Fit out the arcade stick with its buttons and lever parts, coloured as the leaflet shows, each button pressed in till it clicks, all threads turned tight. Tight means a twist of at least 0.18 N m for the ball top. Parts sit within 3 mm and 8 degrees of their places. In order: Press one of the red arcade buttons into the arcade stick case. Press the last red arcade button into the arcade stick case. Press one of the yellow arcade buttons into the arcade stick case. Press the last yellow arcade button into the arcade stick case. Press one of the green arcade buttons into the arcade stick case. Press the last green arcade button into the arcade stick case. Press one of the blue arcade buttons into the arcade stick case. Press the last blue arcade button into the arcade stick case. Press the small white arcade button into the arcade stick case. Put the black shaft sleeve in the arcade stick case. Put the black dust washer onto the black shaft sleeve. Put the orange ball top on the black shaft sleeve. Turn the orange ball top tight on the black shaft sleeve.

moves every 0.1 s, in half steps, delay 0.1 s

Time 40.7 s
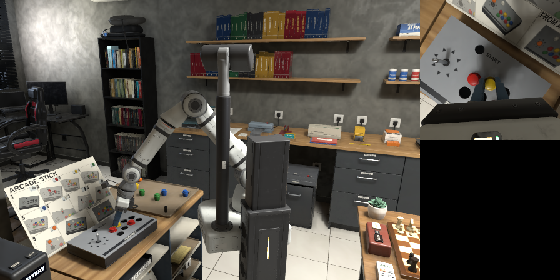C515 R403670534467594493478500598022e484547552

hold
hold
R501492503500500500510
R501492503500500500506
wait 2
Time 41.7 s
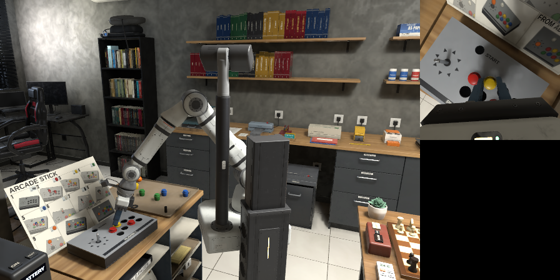C515 R403668534467594493478500598028e485545552

R492468580500516500500
R489482606500522500500
R488494616500524500500
R487502618502524501500
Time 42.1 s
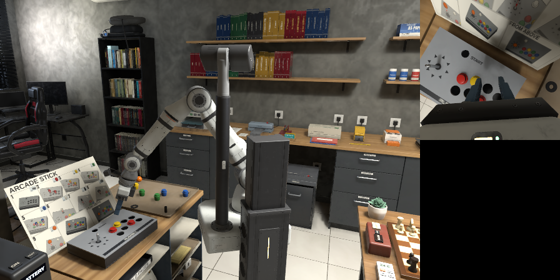C515 R402661547467594496487500599037e489542558

R489504619502524501500
R490504617502524501500
R490504617500524500500
R487506618500524500500
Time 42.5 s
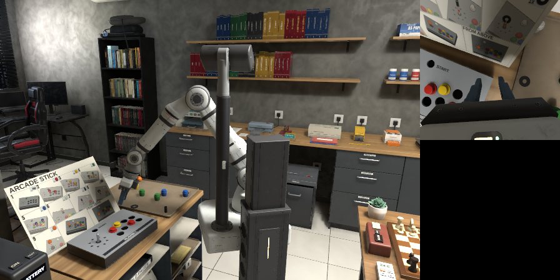C515 R401662568466594501502500600037e488543567

R487504618500524500500
R489504619502522501500
R490504617502522501500
R490504617502522501500
